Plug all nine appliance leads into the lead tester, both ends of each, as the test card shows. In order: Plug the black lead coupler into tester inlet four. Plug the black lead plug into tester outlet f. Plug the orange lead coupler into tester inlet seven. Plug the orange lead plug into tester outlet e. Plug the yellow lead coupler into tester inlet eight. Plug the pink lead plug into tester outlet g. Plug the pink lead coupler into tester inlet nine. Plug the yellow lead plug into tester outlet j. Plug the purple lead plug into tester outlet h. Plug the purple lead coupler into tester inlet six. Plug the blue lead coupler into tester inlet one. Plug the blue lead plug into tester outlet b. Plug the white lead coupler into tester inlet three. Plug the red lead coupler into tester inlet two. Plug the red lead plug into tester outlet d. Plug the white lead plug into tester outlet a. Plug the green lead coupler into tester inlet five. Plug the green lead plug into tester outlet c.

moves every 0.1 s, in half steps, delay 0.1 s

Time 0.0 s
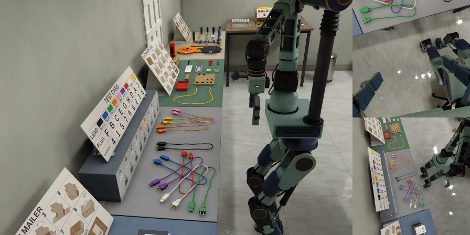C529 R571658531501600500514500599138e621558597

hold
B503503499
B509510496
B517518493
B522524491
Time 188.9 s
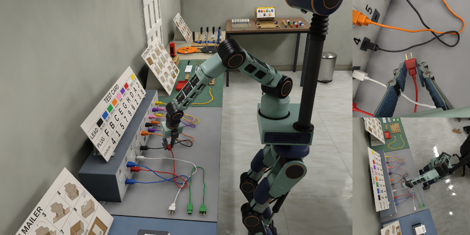C529 R478723583484591539592500539026e548594547

R459474492500430500500
R459474492498432501500
R456474491498430501500
R445476496498434501500
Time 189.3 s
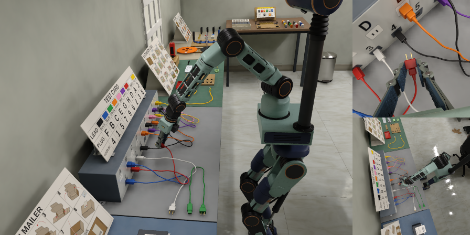C529 R467716581465591523554500584026e549586560

R434476500500444500500
R438486505498468501500
R449496507
R468502506e483516522
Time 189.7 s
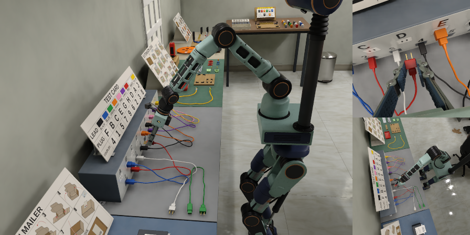C529 R454712580459591507517500599026e545585580

R484502502500500500500e490510512
R492500501
R498500501
hold
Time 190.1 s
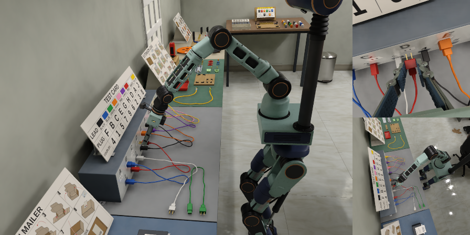C529 R449712581458591506516501599026e542588584

hold
hold
R496500501
R493498503501500497500
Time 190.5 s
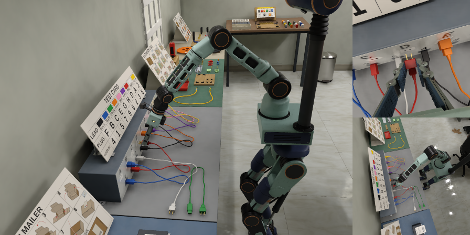C529 R449712581458591506517501599026e542588584

R490498502
R488500502499500498500
R488500502
R488500502
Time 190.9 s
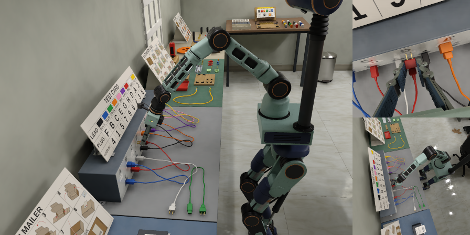C529 R447712581460591506517500599026e541589585

R488500502
R489500504
R486498503
R482498505
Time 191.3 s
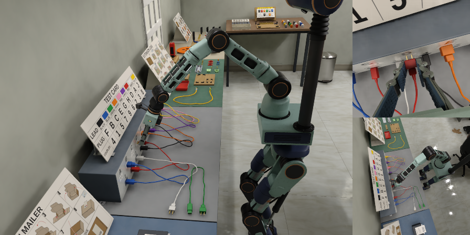C529 R445712582461592506516501599026e540591586

R482500505
R482498505
R479500506
R477500507
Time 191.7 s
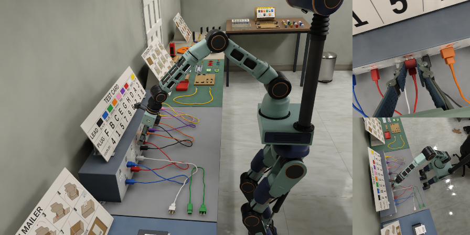C529 R444712582461592506516500599026e539592586

R482500505
R494498502
R499498503
R501498502
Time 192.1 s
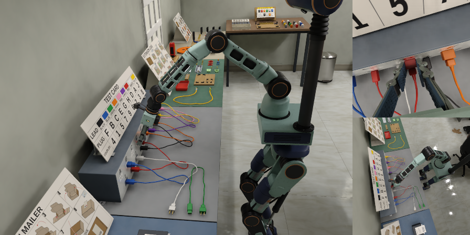C529 R443712582461592506516501599026e538592586

hold
hold
R501498502501502502510
R500498500500500500507
R500498500500500500500
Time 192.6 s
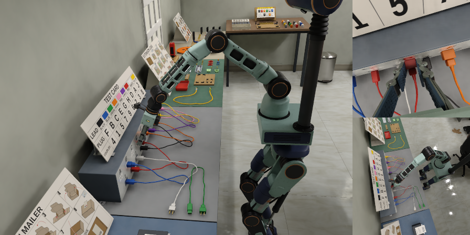C529 R443712582460591506517501599027e539592586

hold
R505496496
R519476493
R537456479500498500500
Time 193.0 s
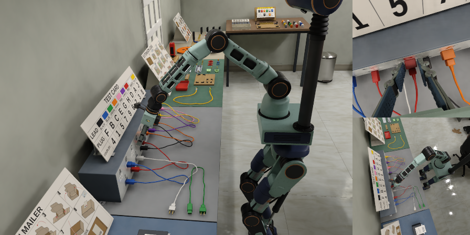C529 R443712582460591506517501599033e539591586

R552450446500490500500
R561458412502478499500
R556478390502460499500
R548496379502446499500
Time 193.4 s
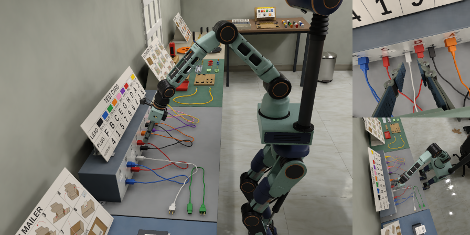C529 R454702571459591503508500600033e549581582

R544506376499438498500
R543508372499434498500
R542508375500434500500
R543510372500434500500
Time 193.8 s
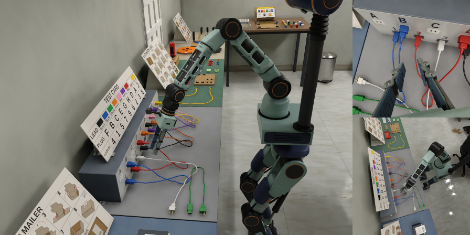C529 R464702544461591486464500593033e551580583

R542508375499436498500
R543510377497436499500e456544519
R541518379497436499500e447556512
R540532382497438499500e441568497
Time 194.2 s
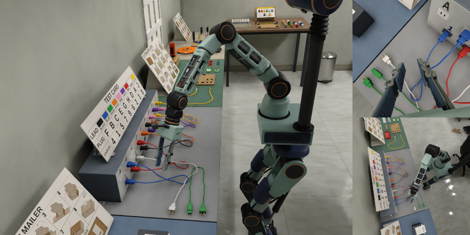C529 R474704516473591469424500564033e544586585

R533558402498446501500e439580487
R526580423498454501500e443588481
R514578458498474501500
R506560487498490501500
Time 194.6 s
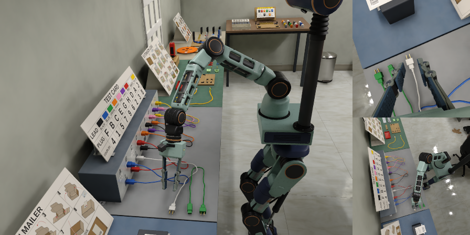C529 R482715494489591460404500527033e531603582

R502532499
hold
hold
hold
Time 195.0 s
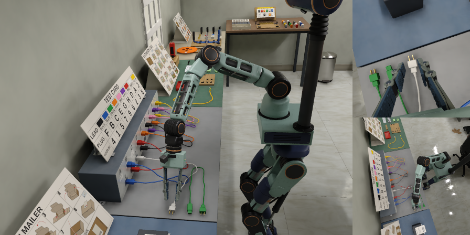C529 R482724492491591459403500523033e528609581

R498526501500502500503
R498550501
R499558498500502500500
R499548496
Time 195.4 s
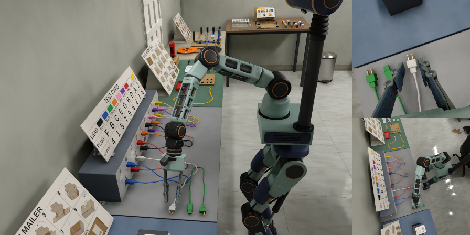C529 R482729492490591459403500524036e527612579

R501530497
hold
hold
hold
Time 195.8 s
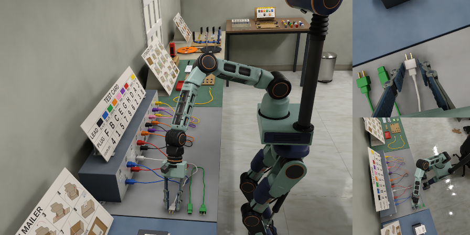C529 R482736491490591459403500524036e525616577

R500500500500500500464
hold
hold
hold
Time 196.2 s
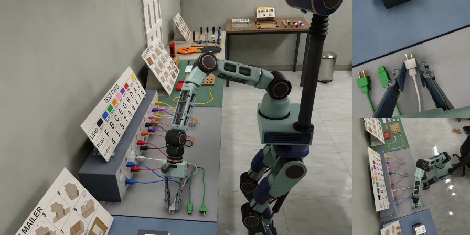C529 R482736491490591459403500524027e525615577

hold
hold
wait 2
R497474508500502500500
R489448517500508500500
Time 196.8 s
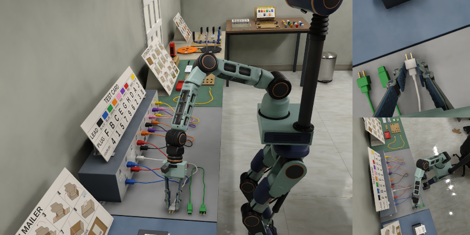C529 R482736491490591459403500524026e525615577

R479438523500530500500
R470444527500552500500
R460452530500564500500
R455462532500568500500
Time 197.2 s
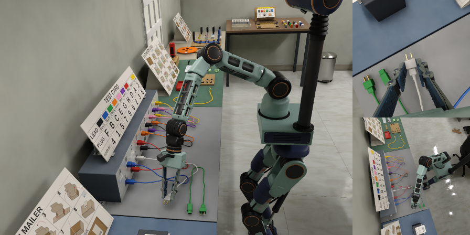C529 R478724496481591462411500545026e532603576

R450472532502568499500
R446476533502570499500
R448478533500568500500
R446478532501568502500
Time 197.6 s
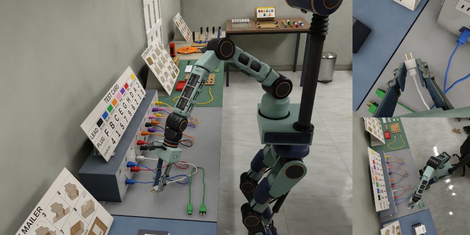C529 R467718504466591477445501583026e541594561

R445480530501568502500
R444482528500568500500
R434486528502560499500
R424490525503546501500
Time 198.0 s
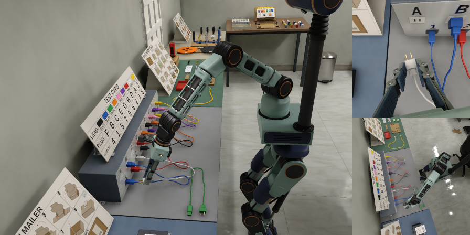C529 R455713511459591497494501600026e545597548

R434498517501528502500
R452502510
R468502506
R482500503
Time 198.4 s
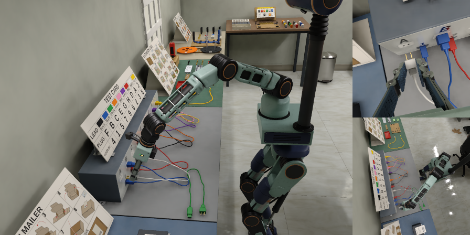C529 R441712514460591507517500599026e539608544

R494500500
hold
hold
R498500501
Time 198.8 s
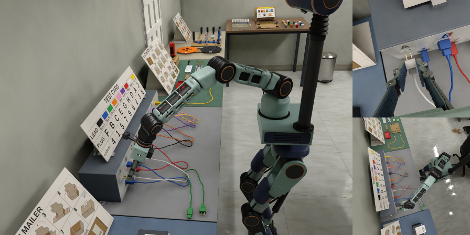C529 R438712515459591507517500599026e538610545

R493500503499498498500
R490502502499498496500
R490502502
R490500502
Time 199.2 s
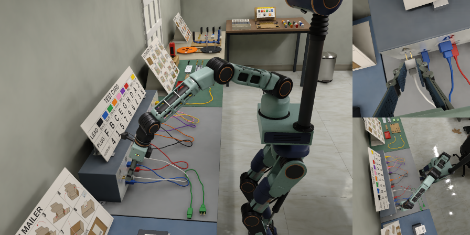C529 R437712515461592506516500599026e537611546

R490500502
R490500502
R486502503
R482502505
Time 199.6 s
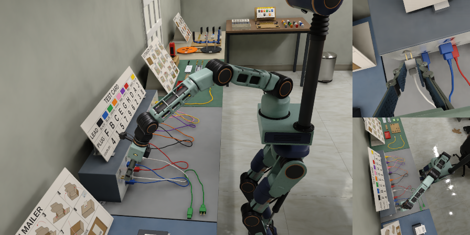C529 R436712515462592506516500599026e536613546

R480502503
R478504504
R484502504
R484502504
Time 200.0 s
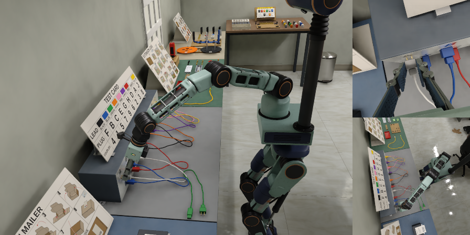C529 R434712515461592506516500599026e534615547

R481502505
R479502506
R476502505
hold
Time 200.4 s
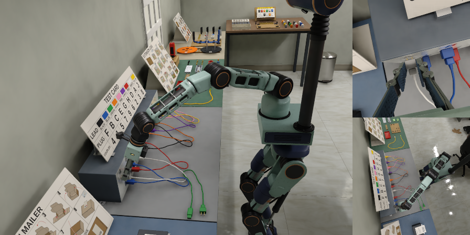C529 R433712515462592506516500599026e533617547

R489502504
R493502503
R497502503
R499502503
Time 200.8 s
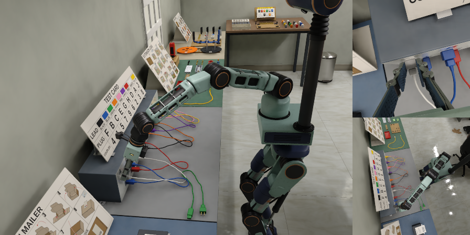C529 R432712516461592506516500599026e533617547

hold
hold
R497502503500500500510
R496502501500500500507
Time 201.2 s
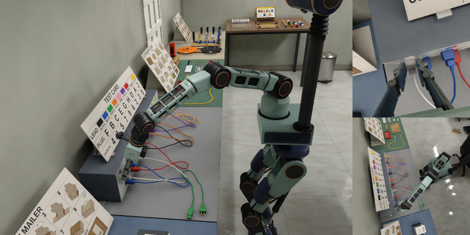C529 R432712516461592506516501599026e534616547

hold
hold
R512488498
R529466493
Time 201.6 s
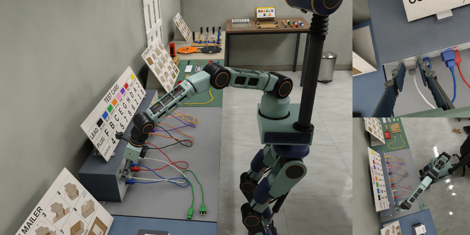C529 R432712516461592506516501599033e533617547

R556454485500492500500e536424505
R587462471502476499500e551406510
R603478462502458499500e555408520
R600498459500442500500
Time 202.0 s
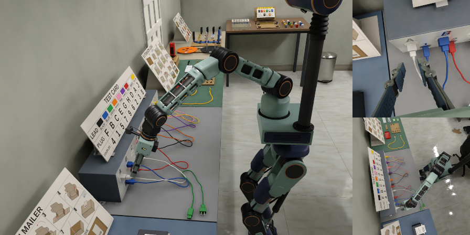C529 R447704511460592501503500600033e541601548

R591514463500434500500
R588520462502432499500
R591524459502428499500
R589524459499430498500
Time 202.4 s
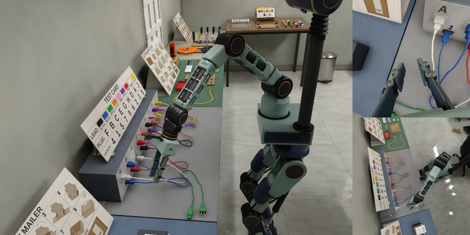C529 R468707502463591482454499589033e548588556

R588526462499430498500
R587526460499430498500
R589534459499430498500
R586542461499434498500
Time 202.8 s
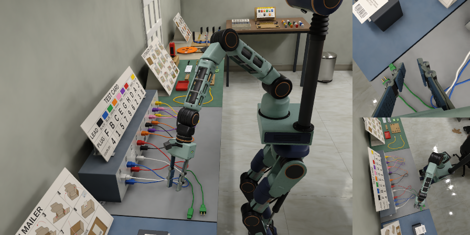C529 R488712493478591465415499553033e545588567

R570548469499448498500
R544552481499472498500
R522542490497488499500
R507520497
